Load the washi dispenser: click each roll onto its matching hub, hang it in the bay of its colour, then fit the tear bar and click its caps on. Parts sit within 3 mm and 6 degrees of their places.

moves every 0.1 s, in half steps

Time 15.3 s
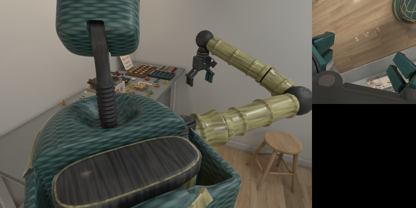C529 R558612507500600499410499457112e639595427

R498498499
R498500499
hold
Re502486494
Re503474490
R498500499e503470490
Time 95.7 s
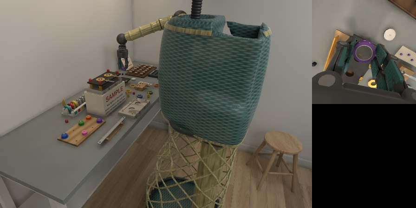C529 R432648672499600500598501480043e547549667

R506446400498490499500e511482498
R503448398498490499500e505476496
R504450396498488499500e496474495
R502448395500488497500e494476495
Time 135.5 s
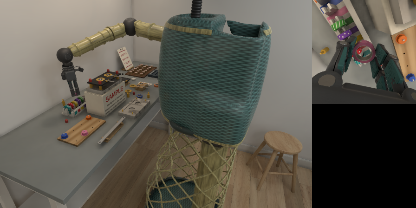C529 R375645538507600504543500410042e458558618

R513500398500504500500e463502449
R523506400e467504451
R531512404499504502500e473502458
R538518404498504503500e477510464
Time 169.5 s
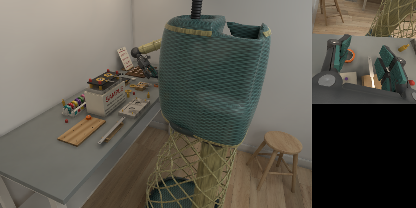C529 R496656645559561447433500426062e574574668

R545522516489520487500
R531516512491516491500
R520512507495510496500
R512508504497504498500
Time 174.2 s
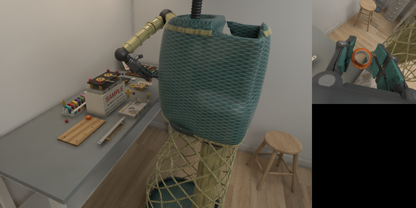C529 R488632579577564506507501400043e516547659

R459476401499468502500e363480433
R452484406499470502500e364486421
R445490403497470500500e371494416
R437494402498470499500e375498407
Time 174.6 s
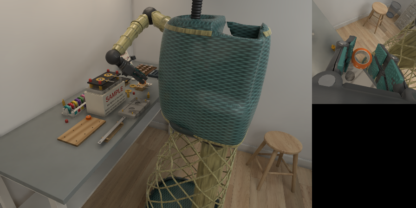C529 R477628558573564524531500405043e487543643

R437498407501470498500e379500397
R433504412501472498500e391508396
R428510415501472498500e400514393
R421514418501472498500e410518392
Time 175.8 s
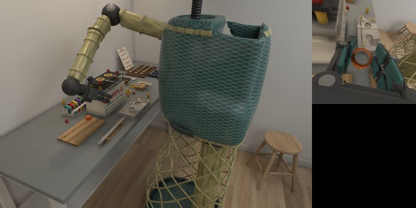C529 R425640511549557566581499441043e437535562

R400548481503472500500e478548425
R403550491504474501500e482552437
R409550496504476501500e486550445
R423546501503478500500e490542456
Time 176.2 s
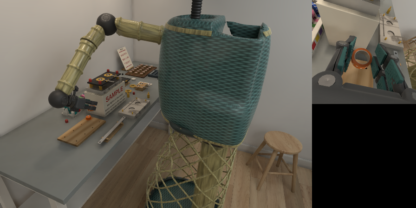C529 R405651508537554576590500457043e433546548

R438538504503482500500e495532466
R455526507502488501500e497522480
R471516506499492502500
R485510504
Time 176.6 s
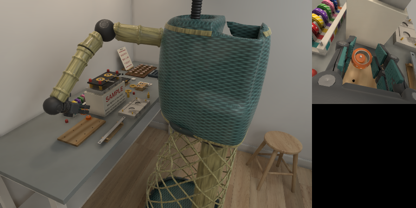C529 R395657508529553580594500466043e432552542

R494504501500498500500
R499500502
hold
hold
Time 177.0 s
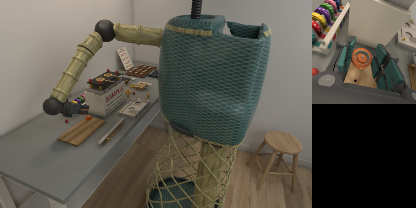C529 R394657509528553580594500467043e431552542

hold
hold
R502502501
hold
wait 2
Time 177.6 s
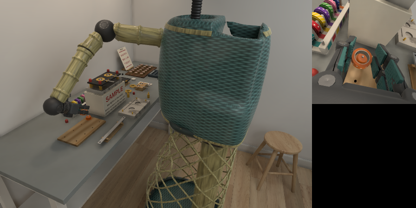C529 R394658509528553580594500467043e431552542

R509512511
R517524525
R519532529
R516534522e499520522
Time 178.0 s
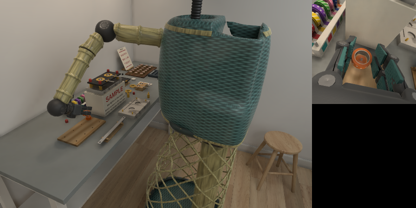C529 R397662513528553580594500467043e431553544

R510532510e497526510
R503528502
R500526500
R500526503
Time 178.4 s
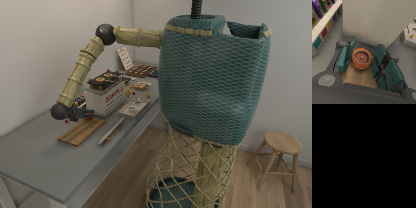C529 R398669514529553580594500467043e431558545

R501526506
R502526507
R503526510
hold
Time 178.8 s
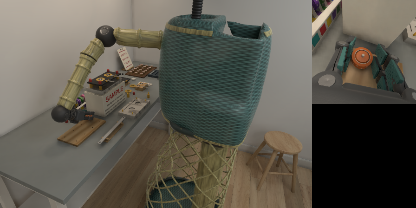C529 R398671515528552580594500467044e431560544

hold
R502510504
R500500500e500502510
R500494500e500498510
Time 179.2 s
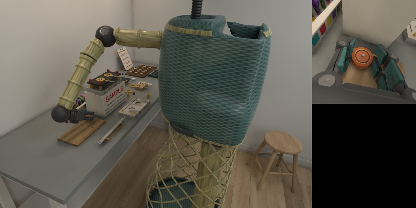C529 R398671515528552580594500467044e431560544

R499484502
R499468502496500502500
R495458504492500504500
R484448508484500505500e509452546
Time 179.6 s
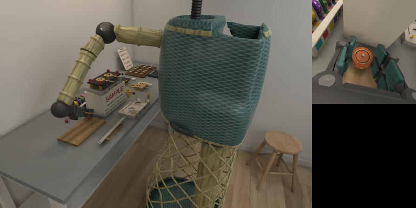C529 R398665515527556578594500467044e432554547

R474442516475502507500e513446567
R460444525470502510500e518446577
R448452531467500511500e522456585
R439462537465500511500e523474591
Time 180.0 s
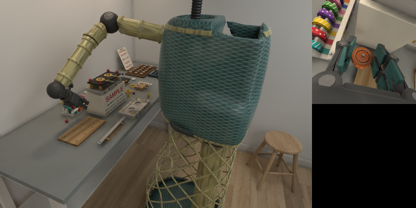C529 R389654520523573565594500466044e435543563

R435468544463500513500e527482596
R440476555462500515500e532488602
R450482562462498515500e537496609
R462488569463498513500e544502613
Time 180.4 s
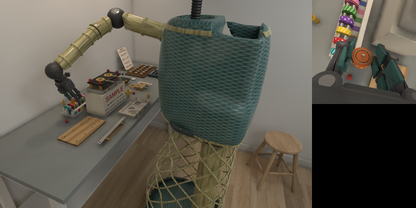C529 R376648531515590542594500467044e442541585

R475494576463500513500e551506617
R488498581463500513500e563514625
R500498584463500513500e573522630
R511502587463500513500e583530630
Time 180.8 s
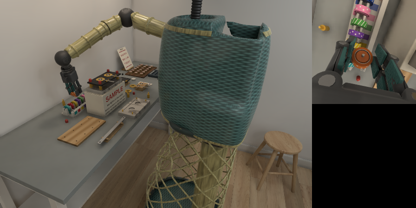C529 R373647548506599516594500467044e455543611

R515506588463500513500e588534621
R516510586463500513500e594546616
R516512586463500513500
R520518584462500512500
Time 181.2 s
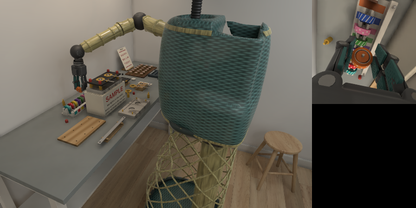C529 R376649568495599488594500467044e476552636

R522522583462500512500e599566585
R518526577465500511500e593572570
R514530569467500511500e579572555
R511528553473500510500e563560539
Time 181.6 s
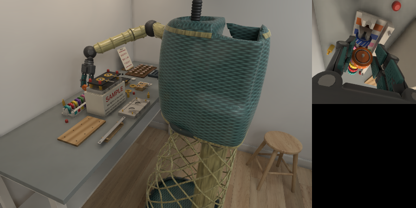C529 R380654585487592462594500467044e495567651

R508522540479500509500e544546525
R507522525486500505500e531540515
R501514516490502503500e519524509
R499508504e508510503
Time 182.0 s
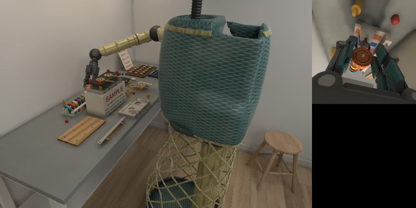C529 R382659591483586451594500466044e502575655

R500502500
hold
hold
hold
hold
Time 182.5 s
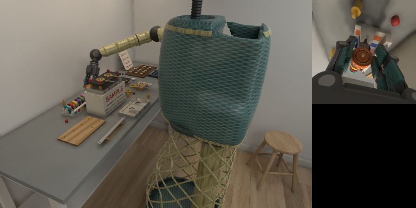C529 R382659592482585451594500466044e503576655

R499498494
R499498494
hold
hold
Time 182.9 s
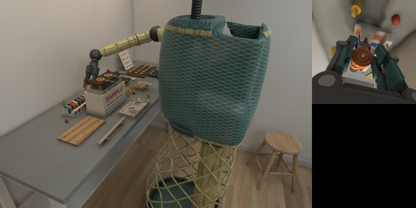C529 R382659591482585451594500466044e502576655

R500510500
R502520501
R500526500500502500500
R500526500
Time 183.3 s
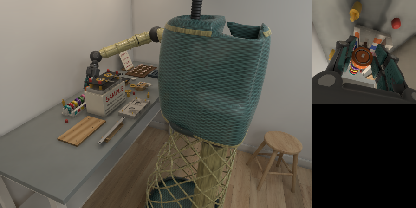C529 R382663591482585451594500466044e502577655

R501530498
R501532498
R498530499
R498522499e500520497
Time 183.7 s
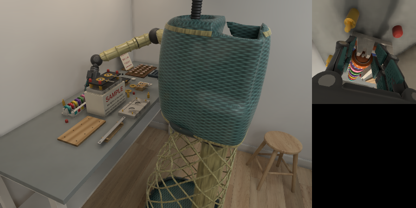C529 R382669591482585451594500465044e501580654

R500512500e503514500
Re500502500
hold
hold
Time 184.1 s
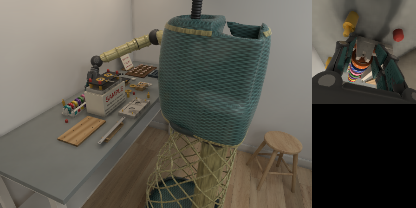C529 R382671591482585451594500465044e501582654

R500502497500500500510
hold
hold
R500498500
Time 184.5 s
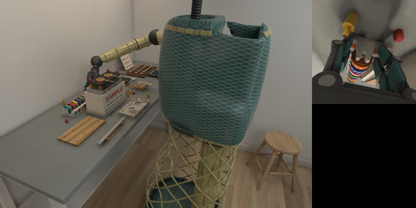C529 R382671591482585451594500465054e501582654

R500496500
R500488500
R501480498
R501468498
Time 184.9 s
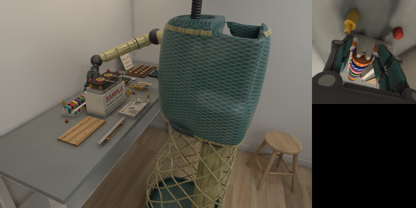C529 R382669591482585451594500465054e501580654

R500458497
R497446488504498498500e497468500
R492440474510498497500e485462494
R485454449511500495500
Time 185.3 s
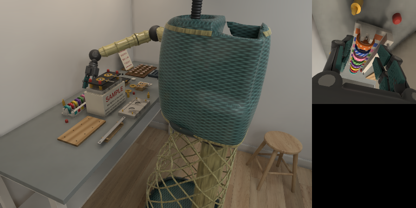C529 R381658589483587454594500466054e500574654

R479472427511500495500
R476486411514498495500e437466461
R475490405514498495486e428470453
R475494402514498495500e426470446
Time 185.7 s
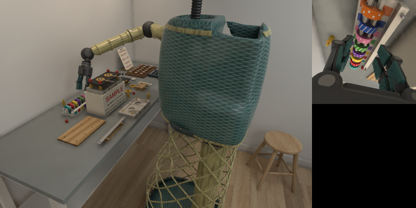C529 R376654571487591462594500467052e487566646

R474496397514498495500e423474439
R479500393515500496500e424476435
R486502393515500496500e428476433
R497502396514498495500
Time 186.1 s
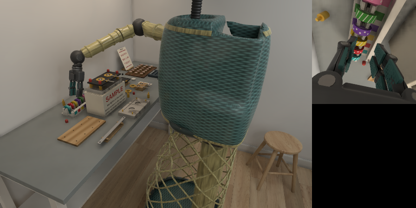C529 R371654548490596472594500467040e470561632

R507500396512498497500
R520500398512500497500e448470435
R533500403512500497500e456474441
R549502409511500495500e463474446
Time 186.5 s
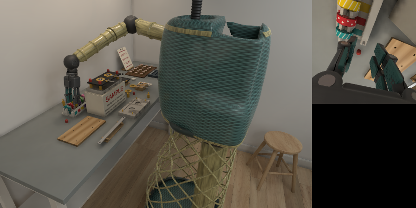C529 R375654526494598481595500468040e458554618

R561500416511500495500e469468450
R573502424510500497500e476470458
R579502432510500497500e484474468
R586502439508500496500e485476469
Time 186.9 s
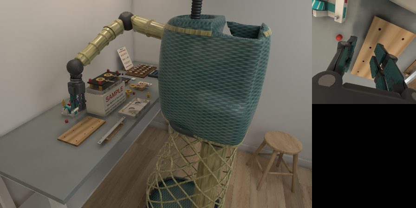C529 R390654509496599489595501468040e453548608

R592502446507502498500e488474472
R595502451507502498500e490476476
R597502455505502496500e490480476
R598504457505502496500e488480472
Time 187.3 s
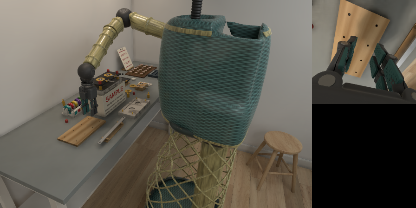C529 R411655498497600494594501466040e450542602

R598504460505502496500e488482469
R595506461505502496500e486484465
R588510465505502496500e483496463
R571512470e485498467
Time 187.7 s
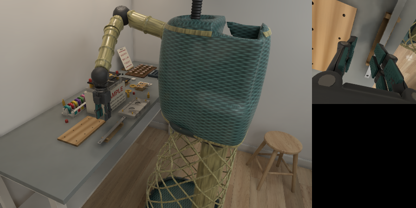C529 R432656489499600499594501465040e447539595

R556512477502502497500e487502473
R542508483e490504480
R525506489e493502485
R511504495e498504493
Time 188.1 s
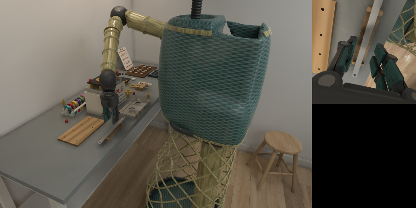C529 R441658485500600500593500464040e445539590

Re500502497
R500500500
hold
hold
hold
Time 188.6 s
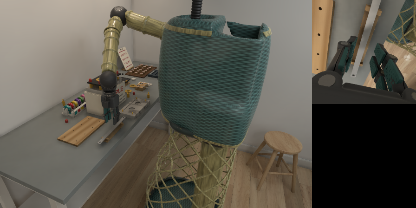C529 R442659485500600500593500464040e444539590

R499514502
R499530504e494524498
R500546503e491536496
R499552502e490536490
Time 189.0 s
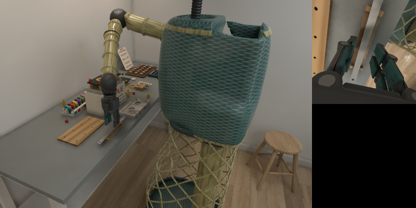C529 R441665486500600500593500464040e443543589

R499544502e491530491
R500528500e494522495
R500514500
hold
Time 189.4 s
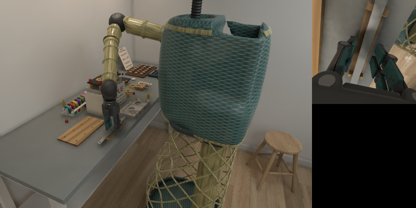C529 R441672486500600500593500464040e442548588

hold
R500498500500500500469
hold
R500500500
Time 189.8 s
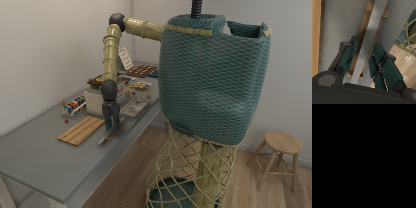C529 R441672486500600500593500464026e442548588

hold
hold
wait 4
R500492500
R500482500
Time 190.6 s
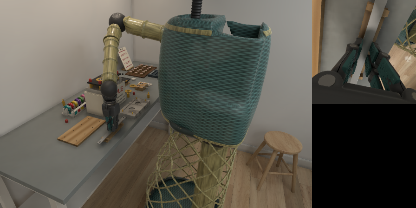C529 R441671486500600500593500464017e442548588

R494470498
R485460497e508476503
R466454495502498501500e508476506
R446456493500496500500e506478502
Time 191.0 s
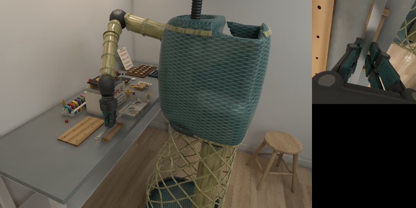C529 R437663485500600500594500465017e443543589

R427466491500496500500e501488496
R411476490500496500500e498498493
R400484494500494500500e494508488
R394488499e493514490
